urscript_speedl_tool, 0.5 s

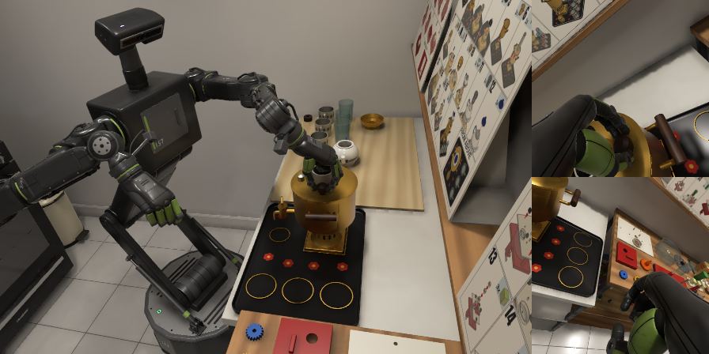R -301 571 688, 0 100 0, 83 0 -55, 8, tips 17 31 106, 18 64 108, 7 43 74, -10 41 66, -22 39 60. L 72 576 783, -1 100 0, -100 -1 6, 21, tips 15 -29 125, 24 -64 125, 6 -67 126, -9 -40 66, -22 -39 60. Base. Camera 827, -7 56 82, 99 12 0

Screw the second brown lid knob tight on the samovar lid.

speedl(in_tool([0.001, 0.000, 0.000, 0.00, 0.00, 0.00]), a=5) # right
rq_move(235) # right
set_thumb([0.000, 0.000, 0.000]) # right
set_index([0.000, 0.000, 0.000]) # right
set_middle([0.000, 0.000, 0.000]) # right
set_ring([0.000, 0.000, 0.000]) # right
set_little([0.000, 0.000, 0.000]) # right
speedl(in_tool([-0.004, 0.002, 0.003, 0.00, -0.02, 1.06]), a=5) # left
rq_move(243) # left
set_thumb([0.001, -0.016, -0.002]) # left
set_index([0.000, -0.001, -0.002]) # left
set_middle([0.000, 0.007, -0.001]) # left
set_ring([-0.002, 0.000, -0.011]) # left
set_little([0.003, 0.000, -0.011]) # left
set_base([0.000, 0.000, 0.000])
